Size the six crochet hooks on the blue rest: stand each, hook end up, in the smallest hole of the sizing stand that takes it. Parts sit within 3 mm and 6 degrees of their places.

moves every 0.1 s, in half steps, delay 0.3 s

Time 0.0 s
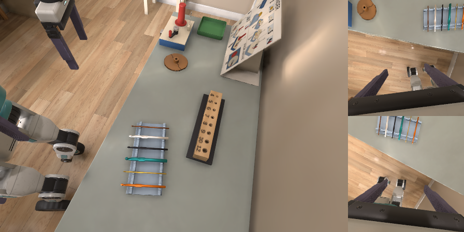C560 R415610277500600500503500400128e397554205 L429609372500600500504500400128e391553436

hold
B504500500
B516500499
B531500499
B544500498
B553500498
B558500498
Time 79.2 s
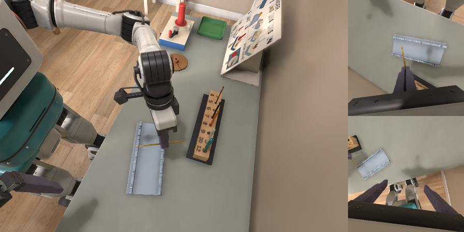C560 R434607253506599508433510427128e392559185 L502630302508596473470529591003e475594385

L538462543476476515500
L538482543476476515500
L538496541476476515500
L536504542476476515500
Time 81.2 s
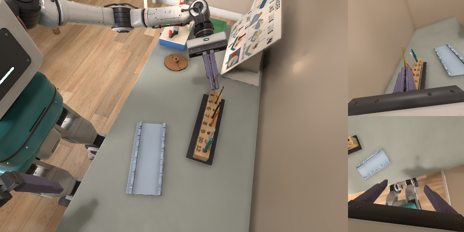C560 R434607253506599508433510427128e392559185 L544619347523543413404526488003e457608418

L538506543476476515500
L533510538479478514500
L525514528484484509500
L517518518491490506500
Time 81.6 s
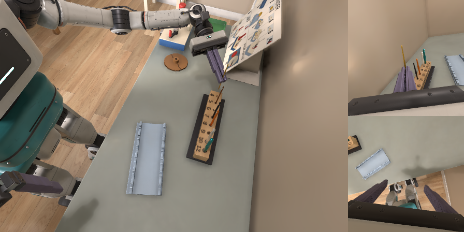C560 R434607253506599508433510427128e392559185 L552620357535531411406510467003e455611419

L509524508495494503500e498514491
L502526502e496516489
L500528500
L500528500
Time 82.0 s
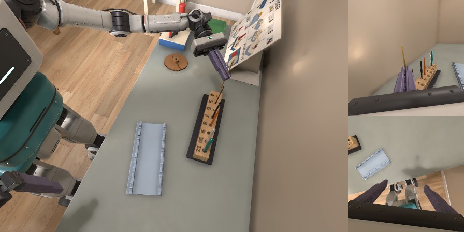C560 R434607253506599508433510427128e392559185 L557624362542524413410500456003e454613419

L500528500
L500528500
L500526500
L500524500
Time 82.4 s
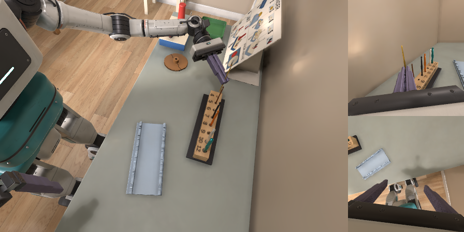C560 R434607253506599508433510427128e392559185 L557630362543524413410500456003e454616416

L500516500
L500510500
hold
hold
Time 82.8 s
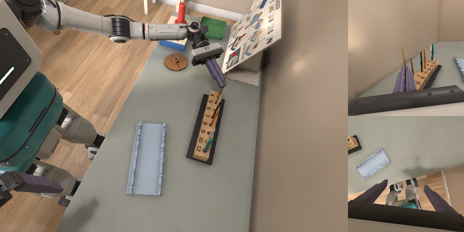C560 R434607253506599508433510427128e392559185 L557635362543524413410500456003e454617415

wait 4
L502504500
L502508500
L500510500
L500510500
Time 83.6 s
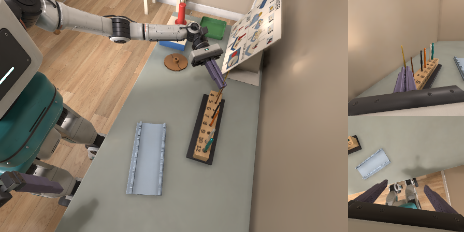C560 R434607253506599508433510427128e392559185 L557636362543524413410500456003e454618415

L500510500
L500508498
L500506500
hold
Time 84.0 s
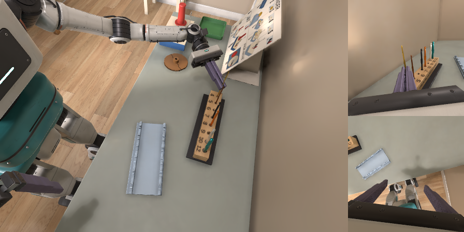C560 R434607253506599508433510427128e392559185 L558638363543524413410500456003e454618414

hold
hold
L500514500
L500526500
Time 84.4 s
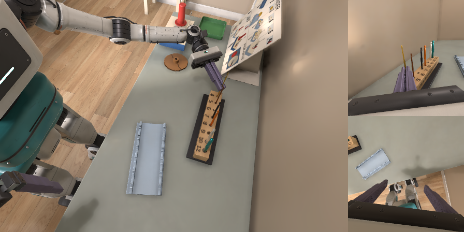C560 R434607253506599508433510427128e392559185 L557639362543524413410500456003e454618413

L500534500
L502534500
L500528500
L500518500502500500511
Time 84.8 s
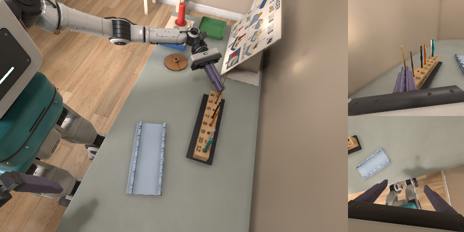C560 R434607253506599508433510427128e392559185 L557642362543524413410500456003e454619413

hold
hold
hold
L500500502
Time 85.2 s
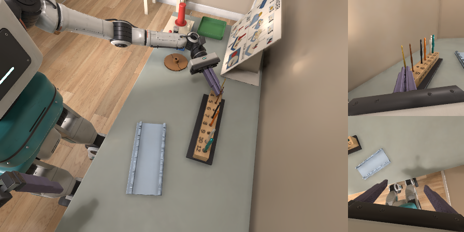C560 R434607253506599508433510427128e392559185 L557648362542524413410500456003e456619410

L496496509
L490492518
L482484527
L475476531500500500540
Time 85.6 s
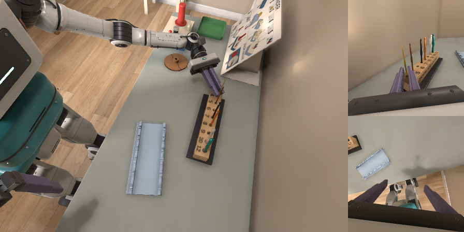C560 R434607253506599508433510427128e392559185 L557648362542524413410500456014e456619410

L462466525500500500540
L449458510498500500540
L441456498498500500538
L444456492
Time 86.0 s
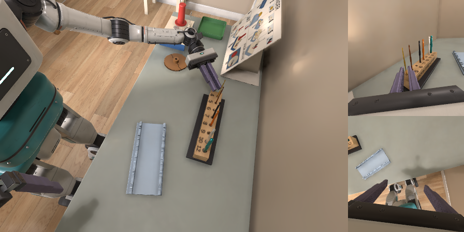C560 R434607253506599508433510427128e392559185 L554645368543525413410500456014e451620416

L459466491e462502527
L475480493e479504512
L489492496
hold
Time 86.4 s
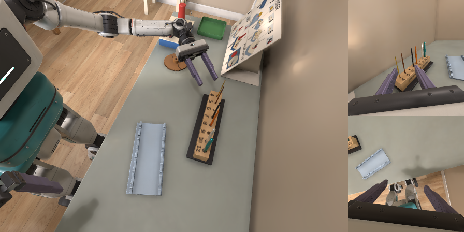C560 R434607253506599508433510427128e392559185 L542635369544524413411500455060e438621428

L498500500
hold
hold
hold
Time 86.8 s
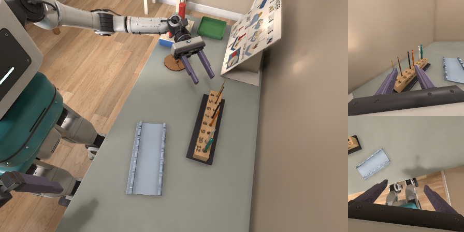C560 R434607253506599508433510427128e392559185 L539633368543524413410500456060e435622429

hold
hold
hold
hold
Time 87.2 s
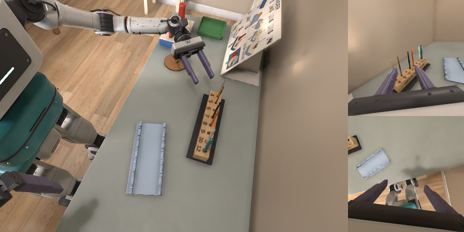C560 R434607253506599508433510427128e392559185 L539633368543524413410500456060e435622429

hold
hold
hold
hold
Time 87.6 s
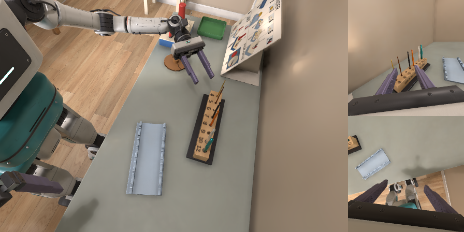C560 R434607253506599508433510427128e392559185 L539633368543524413410500456060e435622429

done
